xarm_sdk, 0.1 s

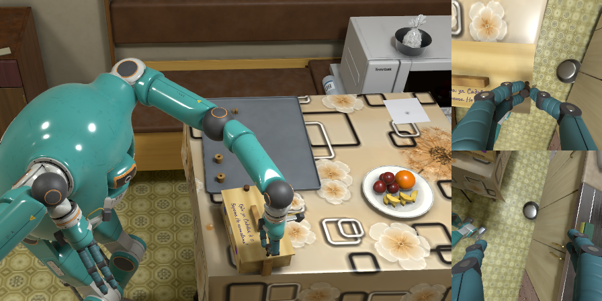R 286 -377 1083, 39 -1 -92, 62 -73 28, 126, tips 0 -75 146, 12 74 147, -12 74 147. L 605 -42 882, -4 7 -100, 51 -85 -8, 6, tips 0 12 144, 12 -12 146, -12 -11 146. Base. Camera 775 -1070 2241, -21 69 -70, 95 32 3
right.set_servo_cartesian([286.0, -377.3, 1082.7, 163.2, -16.2, 45.2])
right.set_gripper_position(850)
right.move_thumb(0.0, -74.9, 145.6)
right.move_index(11.5, 73.6, 146.7)
right.move_middle(-11.5, 73.6, 146.7)
left.set_servo_cartesian([605.2, -42.3, 882.1, -175.4, -0.2, 31.0])
left.set_gripper_position(38)
left.move_thumb(0.0, 11.5, 144.3)
left.move_index(11.5, -11.5, 145.9)
left.move_middle(-11.5, -11.0, 146.0)
base.move(0.0, 0.0, 0.0)

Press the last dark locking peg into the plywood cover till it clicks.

right.set_servo_cartesian([286.0, -377.2, 1082.7, 163.2, -16.1, 45.2])
left.set_servo_cartesian([605.8, -42.0, 878.6, -175.4, -0.2, 31.0])
left.set_gripper_position(0)
left.move_thumb(0.0, -10.6, 132.3)
left.move_index(11.5, 8.2, 136.1)
left.move_middle(-11.5, 7.6, 137.4)
